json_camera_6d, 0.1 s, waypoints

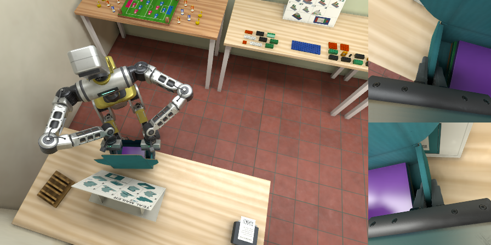R -422 211 1392, 1 82 57, -100 0 2, 9. L -192 211 1385, 1 83 56, -100 0 2, 9. Base. Camera 2188, -2 -43 -90
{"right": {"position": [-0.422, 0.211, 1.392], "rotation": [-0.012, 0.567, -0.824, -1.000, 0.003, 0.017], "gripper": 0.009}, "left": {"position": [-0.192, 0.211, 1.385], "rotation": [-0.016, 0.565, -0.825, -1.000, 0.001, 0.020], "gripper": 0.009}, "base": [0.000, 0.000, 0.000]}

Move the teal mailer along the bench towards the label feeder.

{"right": {"position": [-0.422, 0.211, 1.392], "rotation": [-0.007, 0.568, -0.823, -1.000, 0.005, 0.012], "gripper": 0.000}, "left": {"position": [-0.191, 0.210, 1.385], "rotation": [-0.015, 0.562, -0.827, -1.000, 0.006, 0.022], "gripper": 0.000}, "base": [0.000, 0.000, 0.090]}
